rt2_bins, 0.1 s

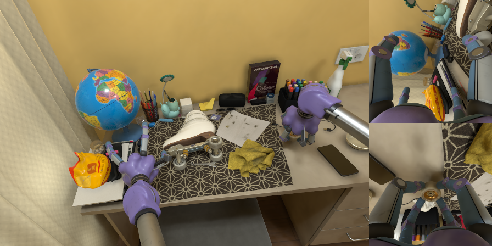R 621 -608 56, 21 -28 -94, 96 -12 25, 49, tips 0 -33 178, 34 0 178, 0 36 178, -35 0 178. L 927 -16 137, 91 -36 -20, -41 -78 -48, 195, tips 0 110 179, 110 0 179, 0 -110 179, -110 0 179. Camera 318 123 759, 64 -39 -66, -59 -80 -10

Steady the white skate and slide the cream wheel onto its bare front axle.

0 128 128 128 128 128 128 210 128 128 128 128 128 128 128 128 128 128 128 128 128 128 128 128 128 128 0 128 128 128 128 128 128 128 128 128 128 128 128
